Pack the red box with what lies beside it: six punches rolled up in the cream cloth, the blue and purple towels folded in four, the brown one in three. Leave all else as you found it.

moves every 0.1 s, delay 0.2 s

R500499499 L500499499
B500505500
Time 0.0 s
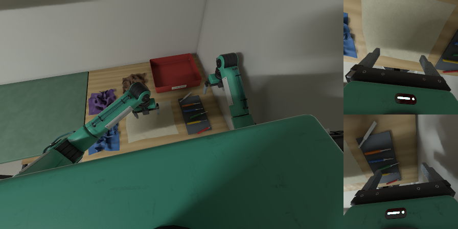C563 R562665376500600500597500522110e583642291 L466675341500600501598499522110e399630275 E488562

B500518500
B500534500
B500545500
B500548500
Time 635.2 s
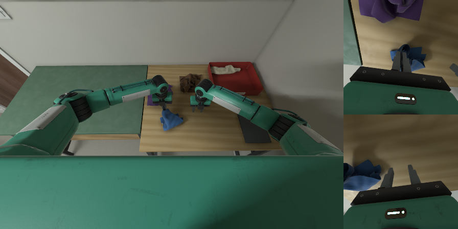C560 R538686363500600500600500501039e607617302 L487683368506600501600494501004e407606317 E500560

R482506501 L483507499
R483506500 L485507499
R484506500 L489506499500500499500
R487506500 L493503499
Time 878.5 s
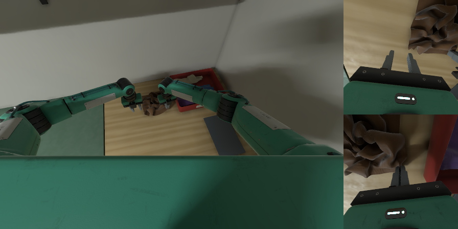C560 R492697378499600500592501539002e559610321 L446683364505600501597495525037e378602301 E500560

R515486497500503500500
R515488496500503500500
R514490496500503500500
R513491497
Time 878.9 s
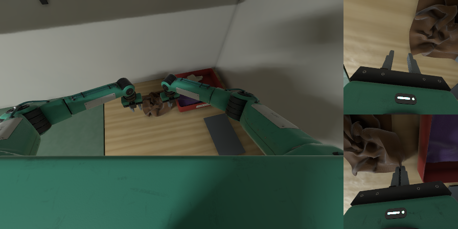C560 R497691377499600500594501534002e568608322 L446683364505600501597495525037e378602301 E500560

R512493497500502500500e511495502
R510494497
hold
R502498499
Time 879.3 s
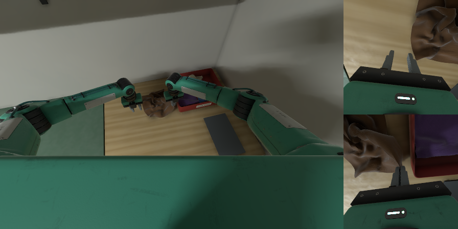C560 R502688376499600500595501531002e575607322 L446683364505600501597495525037e378602301 E500560

hold
hold
hold
hold
R503495498500501500500
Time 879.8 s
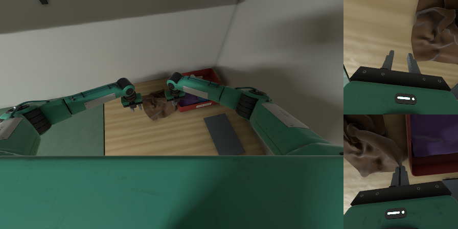C560 R504687376499600500595501531002e577607322 L446683364505600501597495525037e378602301 E500560

R505490496
R507486495500501500500
R508484494
R509481494500501500500
R510479494500502500500
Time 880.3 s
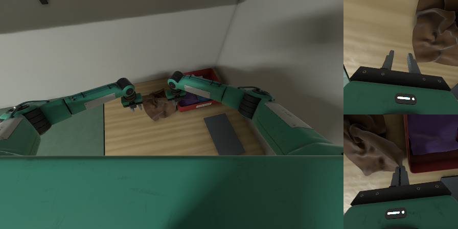C560 R505684375499600500596501530002e579606322 L446683364505600501597495525037e378602301 E500560

R510478493
R510478493500501500500
R510478493500501500500
R510479494
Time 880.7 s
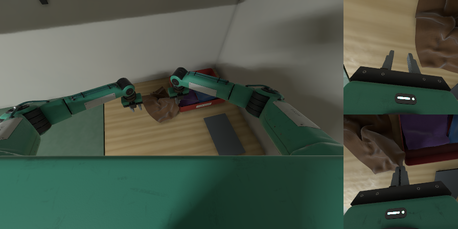C560 R509675373499600500596501528002e586603322 L446683364505600501597495525037e378602301 E500560

R508481494500501500500
R508483494500502500500
R507485495
R506488496e505493502
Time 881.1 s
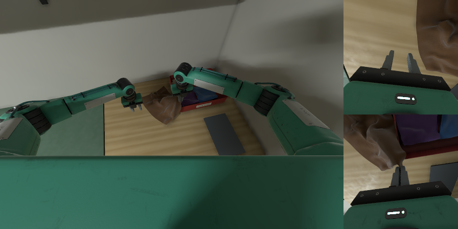C560 R513667371499600501596501527002e592600322 L446683364505600501597495525037e378602301 E500560

R503493497
hold
hold
hold
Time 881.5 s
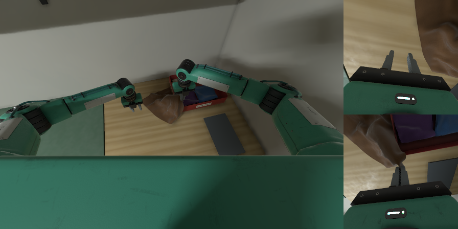C560 R515662369499600501597501525002e595598322 L446683365505600501597495525037e378602301 E500560

hold
hold
R500500499
hold
R500499499
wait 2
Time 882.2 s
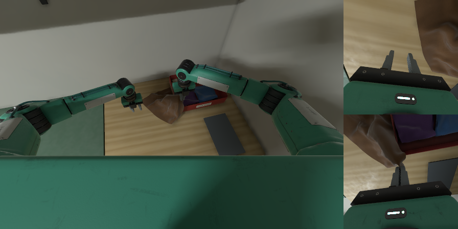C560 R514662369499600500597501525002e595598322 L446683364505600501597495525037e378602301 E500560

R498494497 L497498493
R496488495 L492498486
R494483493 L488497480500500501500
R492481492 L485496476
R490480491 L484496472500500501500
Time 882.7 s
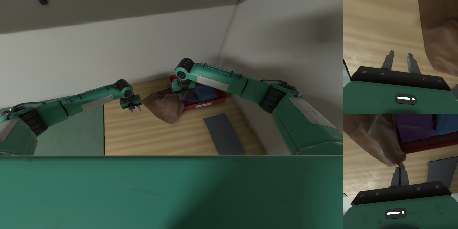C560 R513659368499600500597501525002e595597322 L443683361505600501597495525037e375602299 E500560

R489478490 L482497471499500501500
R488477489 L481496470499500502500
R487476488 L481496469
R486475486 L482496469500500501500
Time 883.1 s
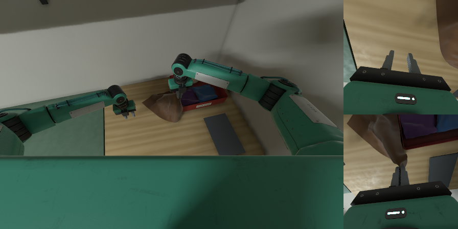C560 R509651365499600501597501525002e594595324 L436682350503600501597497525037e367600292 E500560

R485475484e490491508 L482496470500500501500e482488482
R483477482e488491508 L483496472
R483479482 L485496475499500501500
R482480481 L488497478
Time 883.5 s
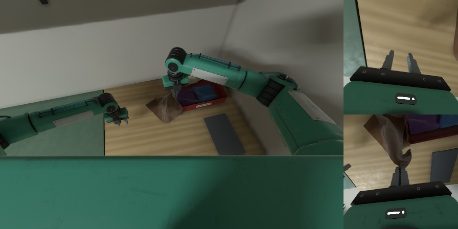C560 R502640359499600501597501525002e591592327 L428680337501600501597498525037e359595283 E500560

R482482480 L491498483
R482484479 L495498490500500501500
R482486479
R483488480
